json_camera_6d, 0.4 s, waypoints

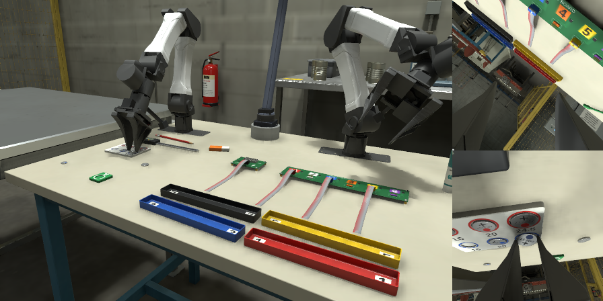R -271 -9 941, -23 93 -28, 93 13 -35, 24. L 331 -46 705, -69 62 -38, 72 62 -30, 75. Camera 304, 1 -95 -31
{"right": {"position": [-0.271, -0.009, 0.941], "rotation": [0.288, 0.340, 0.895, 0.929, 0.129, -0.348], "gripper": 0.024}, "left": {"position": [0.331, -0.046, 0.705], "rotation": [-0.049, 0.484, 0.874, 0.723, 0.621, -0.303], "gripper": 0.075}}

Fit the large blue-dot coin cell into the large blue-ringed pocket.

{"right": {"position": [-0.271, -0.009, 0.940], "rotation": [0.283, 0.336, 0.898, 0.931, 0.128, -0.341], "gripper": 0.031}, "left": {"position": [0.331, -0.047, 0.705], "rotation": [-0.050, 0.484, 0.873, 0.724, 0.620, -0.303], "gripper": 0.075}}
